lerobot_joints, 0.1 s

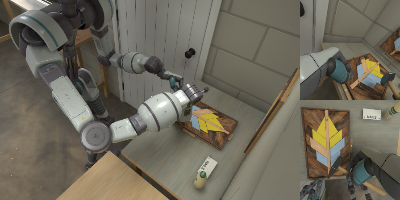R joints 70 26 -66 90 80 -97 106, 607 50 984, -57 57 -59, 38 -45 -81, 6, tips 21 46 152, 33 72 154, 8 73 153. L joints -3 17 -4 129 2 -59 92, 568 216 929, 59 -57 -57, -60 -78 16, 0, tips 21 -50 152, 25 -67 156, 9 -54 88. Torso joints 557. Base. Camera 787 -750 1897, -27 63 -73, 90 43 3
{"right_j1.pos": 69.5, "right_j2.pos": 25.6, "right_j3.pos": -66.3, "right_j4.pos": 90.2, "right_j5.pos": 79.7, "right_j6.pos": -96.7, "right_j7.pos": 106.0, "right_grip.pos": 5, "right_thumb_x.pos": 20.9, "right_thumb_y.pos": 46.0, "right_thumb_z.pos": 152.2, "right_index_x.pos": 33.3, "right_index_y.pos": 72.3, "right_index_z.pos": 154.5, "right_middle_x.pos": 8.4, "right_middle_y.pos": 73.4, "right_middle_z.pos": 153.3, "left_j1.pos": -3.3, "left_j2.pos": 17.4, "left_j3.pos": -3.6, "left_j4.pos": 128.6, "left_j5.pos": 2.0, "left_j6.pos": -58.6, "left_j7.pos": 92.0, "left_grip.pos": 0, "left_thumb_x.pos": 20.9, "left_thumb_y.pos": -49.9, "left_thumb_z.pos": 152.4, "left_index_x.pos": 25.1, "left_index_y.pos": -66.6, "left_index_z.pos": 155.6, "left_middle_x.pos": 8.6, "left_middle_y.pos": -54.1, "left_middle_z.pos": 87.6, "t1.pos": 557.1, "forward.pos": 0.0, "left.pos": 0.0, "turn_left.pos": 0.0}

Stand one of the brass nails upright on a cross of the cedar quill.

{"right_j1.pos": 72.4, "right_j2.pos": 26.3, "right_j3.pos": -69.3, "right_j4.pos": 92.1, "right_j5.pos": 74.7, "right_j6.pos": -97.9, "right_j7.pos": 103.3, "right_grip.pos": 0, "right_thumb_x.pos": 25.2, "right_thumb_y.pos": 76.9, "right_thumb_z.pos": 138.3, "right_index_x.pos": 30.3, "right_index_y.pos": 54.7, "right_index_z.pos": 147.3, "right_middle_x.pos": 8.0, "right_middle_y.pos": 58.8, "right_middle_z.pos": 146.3, "left_j1.pos": -3.4, "left_j2.pos": 17.4, "left_j3.pos": -3.5, "left_j4.pos": 128.7, "left_j5.pos": 2.1, "left_j6.pos": -58.6, "left_j7.pos": 92.0, "left_grip.pos": 0, "left_thumb_x.pos": 20.9, "left_thumb_y.pos": -52.7, "left_thumb_z.pos": 152.1, "left_index_x.pos": 25.3, "left_index_y.pos": -64.3, "left_index_z.pos": 155.4, "left_middle_x.pos": 8.6, "left_middle_y.pos": -54.1, "left_middle_z.pos": 88.4, "t1.pos": 557.0, "forward.pos": 0.0, "left.pos": -0.1, "turn_left.pos": 0.0}
